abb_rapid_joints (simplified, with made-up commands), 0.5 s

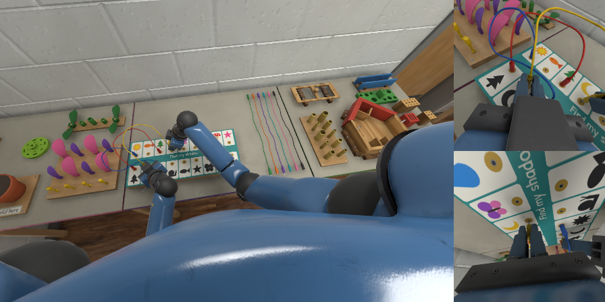R joints -33 23 86 20 -87 -41, 513 157 81, 11 48 -87, -98 22 0, 11. L joints -15 -22 121 -50 -64 61, 441 278 78, 69 53 -50, 61 -79 0, 11. Torso joints 603. Base. Camera 92 -13 769, 45 -9 -89, -20 -98 0
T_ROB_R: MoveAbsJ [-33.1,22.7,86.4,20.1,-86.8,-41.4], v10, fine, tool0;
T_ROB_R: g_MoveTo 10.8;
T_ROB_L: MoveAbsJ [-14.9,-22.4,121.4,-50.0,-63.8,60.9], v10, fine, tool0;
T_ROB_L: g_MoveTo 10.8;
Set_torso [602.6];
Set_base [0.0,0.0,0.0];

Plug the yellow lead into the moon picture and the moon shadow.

T_ROB_R: MoveAbsJ [-33.0,22.7,84.7,20.5,-85.6,-41.9], v20, fine, tool0;
T_ROB_R: g_MoveTo 0.0;
T_ROB_L: MoveAbsJ [-14.6,-22.2,120.1,-49.6,-63.2,61.3], v20, fine, tool0;
T_ROB_L: g_MoveTo 0.0;
